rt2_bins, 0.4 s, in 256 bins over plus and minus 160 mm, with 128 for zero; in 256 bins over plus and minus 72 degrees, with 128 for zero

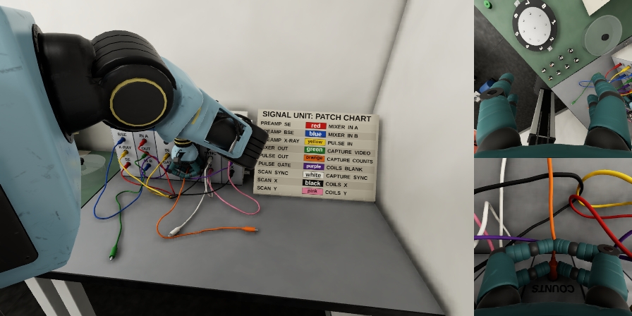R 446 -407 45, 0 -1 -100, 57 82 0, 0, tips 19 -5 107, 19 6 108, -19 11 107, -19 -11 107. L 545 108 362, 0 0 -100, 29 -96 0, 112, tips 19 66 131, 19 -66 131, -19 -66 131, -19 66 131. Base. Camera -256 -199 520, 76 -44 -48, -49 -87 3

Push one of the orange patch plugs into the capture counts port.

0 125 130 127 128 128 128 255 128 128 128 128 128 128 128 128 128 128 128 128 129 127 128 128 128 128 0 128 128 128 128 128 128 128 128 128 128 128 128 128 128 128
